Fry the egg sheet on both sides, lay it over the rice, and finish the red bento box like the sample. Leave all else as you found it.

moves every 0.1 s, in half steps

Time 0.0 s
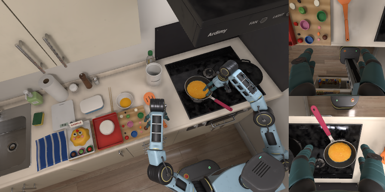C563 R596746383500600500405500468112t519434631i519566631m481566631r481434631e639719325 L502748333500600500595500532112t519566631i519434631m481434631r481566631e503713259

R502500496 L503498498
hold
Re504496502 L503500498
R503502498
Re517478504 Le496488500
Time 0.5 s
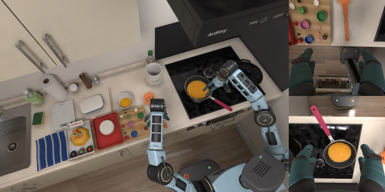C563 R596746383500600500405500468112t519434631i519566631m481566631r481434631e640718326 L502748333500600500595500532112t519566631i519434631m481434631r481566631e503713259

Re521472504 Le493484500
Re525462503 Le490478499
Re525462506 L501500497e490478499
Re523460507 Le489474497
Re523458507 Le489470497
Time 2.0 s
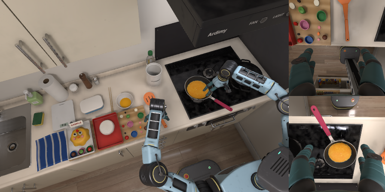C563 R596746383500600500405500468112t519434631i519566631m481566631r481434631e652690330 L502748333500600500595500532112t519566631i519434631m481434631r481566631e496692257

Re504464510 Le493466507
Re502468511 Le494468506
R503498498e501474509 Le496472505
Re500478507 Le497476507
Re499482506 Le497480507
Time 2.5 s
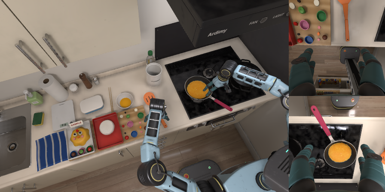C563 R596746383500600500405500468112t519434631i519566631m481566631r481434631e653683331 L502748333500600500595500532112t519566631i519434631m481434631r481566631e494685257

Re499484506 L503496498e499482506
Le499486506
R502496496
hold
hold
R502498499
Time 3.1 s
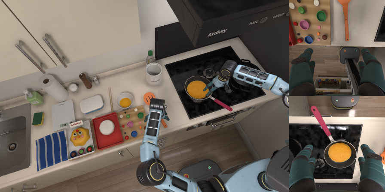C563 R596746382500600500405500468112t519434631i519566631m481566631r481434631e654680332 L502748333500600500595500532112t519566631i519434631m481434631r481566631e494683257

hold
hold
hold
B502503500
B506511499
L499498498 B512522499
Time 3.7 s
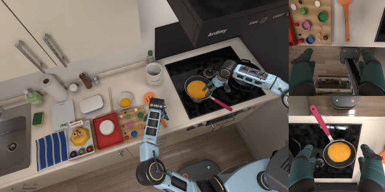C563 R595746383500600500405500468112t519434631i519566631m481566631r481434631e651680332 L501748334500600500595500532112t519566631i519434631m481434631r481566631e492683258

B518533498
B524542498
B528550497
B531554497
B532556497
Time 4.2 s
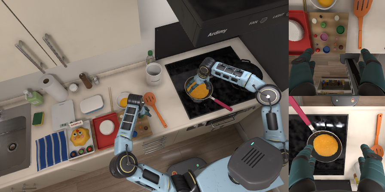C563 R567746389500600500405500469112t519434631i519566631m481566631r481434631e626680337 L471748341500600500595500531112t519566631i519434631m481434631r481566631e466683264

B531554498
B528550498
B524544498
B520536498
B514525498
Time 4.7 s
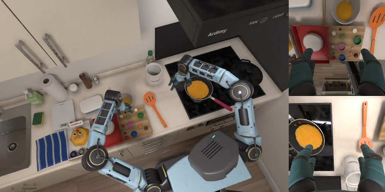C563 R542746394501600500405501470112t519434631i519566631m481566631r481434631e599680342 L447748346501600500595499530112t519566631i519434631m481434631r481566631e438682270

B508514499
hold
hold
hold
hold
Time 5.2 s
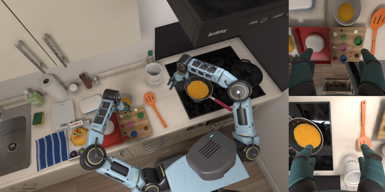C563 R540746395500600500405500470112t519434631i519566631m481566631r481434631e596680343 L445748347500600500595500530112t519566631i519434631m481434631r481566631e434682271

hold
hold
hold
hold
hold
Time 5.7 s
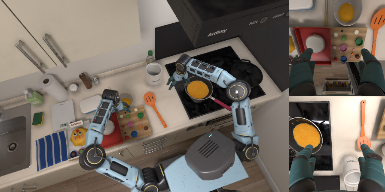C563 R539746395500600500405500470112t519434631i519566631m481566631r481434631e595680343 L444748347500600500595500530112t519566631i519434631m481434631r481566631e434683271

hold
hold
R491510482500498500500t500506500i500494500m500494500r500506500
R480520460500496500500t500512500i500488500m500488500r500512500e506510506
R465534435500494500500t500511500i500489500m500489500r500511500e510518513
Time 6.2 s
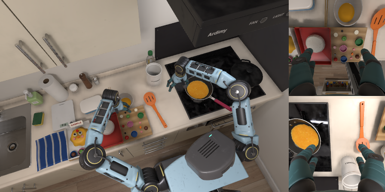C563 R537748391501600500405500468099t519443631i519558632m481558632r481442632e596680343 L444748348500600500595500530112t519566631i519434631m481434631r481566631e434683272

R455542419500492500500t500511500i500489500m500489500r500511500e510528517
R447548410501492502500t500511500i500489500m500489500r500511500e497522514
R445550407501492502500t500511500i500489500m500489500r500511500e483514506
R444552405498490501500t500511500i500490500m500490500r500510500e469508500
R444552405498490501500t500511500i500490500m500490500r500510500e460506496
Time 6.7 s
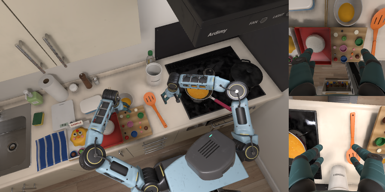C563 R525759372501600500407501462067t519460631i519543632m481543632r481457632e595683345 L444748347500600500595500530112t519566631i519434631m481434631r481566631e434683272

R445552407498490501500t500511500i500489500m500489500r500511500
R447556410498492501500t500511499i500489499m500489499r500511499
R456570421498492501500t500505499i500489499m500489499r500511499
R466584437t500504500i500495500m500495500r500505500e452530501
R480584460501496502500i500495500m500495500r500505500e460532503
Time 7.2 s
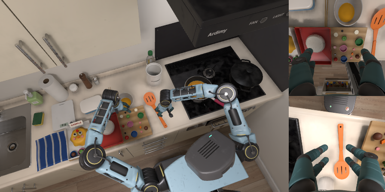C563 R514774355501600500410501457042t519472631i519529631m481529631r481471631e584686344 L443748347500600500595500530112t519566631i519434631m481434631r481566631e434683272

R493572481t500507499i500490498m500490498r500510498e473530505
R500544493t500501500i500499500m500499500r500501500e487522506
R503520498i500501500m500501500r500499500e495512503
Ri500503501m500503501r500497501
hold
hold
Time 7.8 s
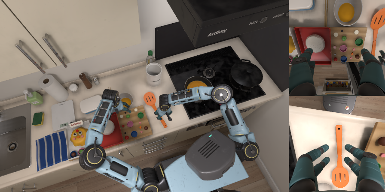C563 R514782354500600500410500457038t519473631i519527631m481527631r481473631e581690345 L444748347500600500595500530112t519566631i519434631m481434631r481566631e434682272

hold
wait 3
R505498497
hold
hold
hold
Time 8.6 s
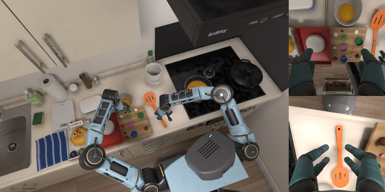C563 R514782354500600500410500457038t519473631i519527631m481527631r481473631e581690345 L444748347500600500595500530112t519566631i519434631m481434631r481566631e434682272

R500510500
R497522502500498500500
R491538505
R490550506500496500500
R489556505
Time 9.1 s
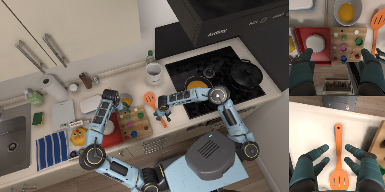C563 R512789355501600500411501455038t519473631i519527631m481527631r481473631e578694345 L443748347500600500595500530112t519566631i519434631m481434631r481566631e434682272

R489554505501496502500
R492546502
R497540502e493540507
R500534500
R502532499
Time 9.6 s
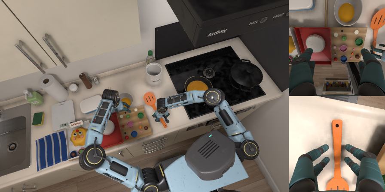C563 R510798355500600500411500454038t519473631i519527631m481527631r481473631e576703347 L444748347500600500595500530112t519566631i519434631m481434631r481566631e434682272

R503526498
R503520498
hold
hold
R502502499
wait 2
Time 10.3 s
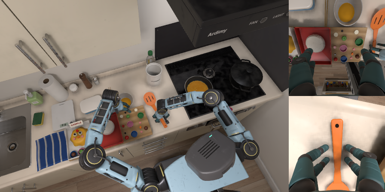C563 R510802355500600500411500454038t519473631i519527631m481527631r481473631e575705347 L444748347500600500595500530112t519566631i519434631m481434631r481566631e434682272

Rt500505500i500495500m500495500r500505500 Lt500494500i500506500m500506500r500494500
Lt500488500i500512500m500512500r500488500
Rt500505500i500495500m500495500r500505500 Lt500488500i500512500m500512500r500488500
Rt500505500i500495500m500495500r500505500 Lt500489500i500511500m500511500r500489500
R504502500t500505500i500495500m500495500r500505500 Lt500489500i500511500m500511500r500489500
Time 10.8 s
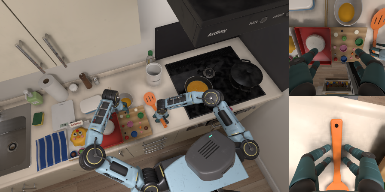C563 R510801355500600500411500454029t519479631i519524631m481521631r481478631e575705347 L443748347500600500595500530087t519551631i519448631m481448631r481552631e434682272

Rt500505500i500494500m500495500r500505500 Lt500489500i500511500m500511500r500489500
Rt500505500m500495500r500505500 Lt500489500i500511500m500511500r500489500
Rt500505500i500494500m500495500r500505500 Lt500489500i500511500m500511500r500489500
Rt500505500i500494500m500499500r500505500 Lt500489500i500511500m500511500r500489500
Rt500501500i500493500r500501500 Lt500490500i500511500m500511500r500489500
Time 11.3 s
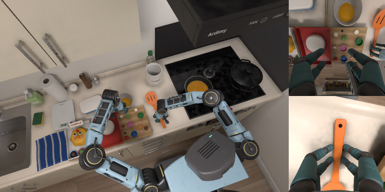C563 R510801355499600500411500454020t519485631i519522632m481517632r481483632e575705347 L443748347500600500595500530056t519535631i519463632m481463632r481537631e434682272

Rt500501499i500497499m500498499r500502499 Lt500495500i500505500m500505500r500495500
Rt500512495i500480492m500479492r500519492 Lt500497500i500505500m500505500r500495500
Rt500523488i500464481m500465480r500534481 Lt500496499i500505499m500505499r500495499
Rt500529482i500456470m500456468r500542469 Lt500491498i500513497m500513497r500487497
R503500498i500457472 L504494500t500501500i500502500m500502500r500498500
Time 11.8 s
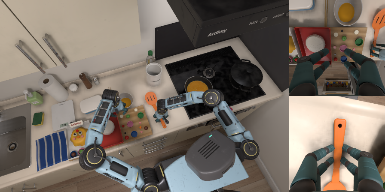C563 R510802355499600500411500454015t519488630i519519631m481516631r481486631e575705347 L444748347500600500595500530033t519524630i519475630m481475630r481525630e434682272

R503492498t500528483r500541470 L512476500504502500500t500503500e493508493
R503480498i500457471m500457469 L522448498512504500500t500504501e486516485
R503452498t500527484 L537412496520506502500e481520472
R503424498 L547384492528508504500e485508464
R503400498500500500500 L554366488534508505500i500499500m500499500
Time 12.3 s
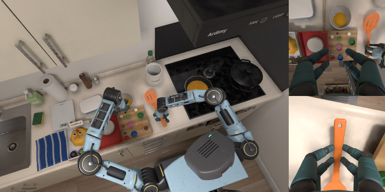C563 R510793355500600501411500454015t519488630i519519631m481516631r481486630e577701347 L449733348499599513597497526040t519528631i519472631m481472631r481528631e431685267

R506390499e524442493 L558362483536510506500
R513386506e531442493 L559360478537510508500
R524386513500498500500e541444494 L560362475541510510500
R546392526503498501500e561448496 L558364469544508511500
R567400536504496502500e576452498 L559366466544508511500e502490466
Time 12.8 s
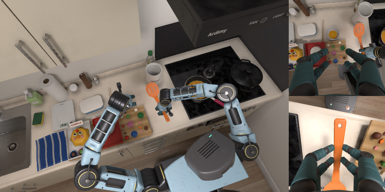C563 R514771357499600501412500453015t519488630i519519631m481516631r481486630e585688345 L460705344495592540598497519041t519528631i519472631m481472631r481528631e432680257

R585412547505494504500e592460497 L559366462546508510500e499500475
R597422555505494504500e598468496 L557368458548506510500e497502480
R602430559507494503500e601476492 L554370455550506509500e498502485
R605432560507494503500e599482489 L555372452552506508500e499500491
R605432560507494503500e596488484 L553372449553508505500e501496490
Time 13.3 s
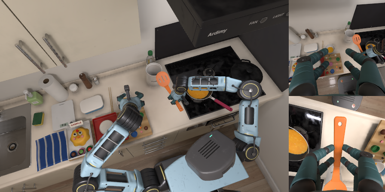C563 R536752371495600506414499449015t519488630i519519631m481516631r481486630e607681344 L473673335492568573599499513041t519528631i519472631m481472631r481528631e432679252

R606432562507494503500e592494481 L554374446553508505500e503494493
R606432562508494502500e585498478 L553374442554508504500e504492495
R606432562508494502500e579502475 L553376437553508503500e506492499
R606432562508494502500e571506475 L552378435555508502500e509490495
R604434558507496503500e563508476 L550380432555510502500e509488499
